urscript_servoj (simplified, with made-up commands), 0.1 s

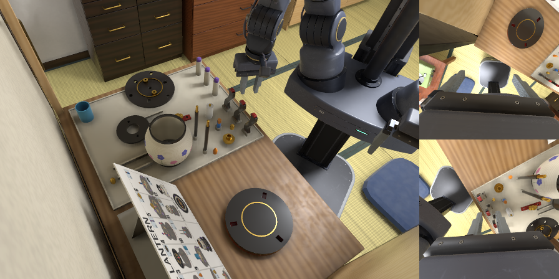R joints 7 5 -4 126 -26 49 -37, 322 -293 222, 0 0 -100, 69 -73 0, 30. L joints -27 20 -5 95 -17 73 28, 430 117 339, 0 0 -100, 0 -100 0, 110. Torso joints 524. Base. Camera 954 -69 861, -51 -28 -81, -55 83 7
right: servoj([0.1178, 0.0813, -0.0678, 2.1922, -0.4539, 0.8553, -0.6418])
right: rq_move(186)
left: servoj([-0.4723, 0.3568, -0.0912, 1.6514, -0.3038, 1.2827, 0.4923])
left: rq_move(0)
set_torso([0.524])
set_base([0.000, 0.000, 0.0000])

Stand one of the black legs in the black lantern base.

right: servoj([0.1874, 0.1033, -0.1086, 2.2726, -0.4969, 0.7268, -0.8516])
set_base([0.000, 0.000, 0.0007])
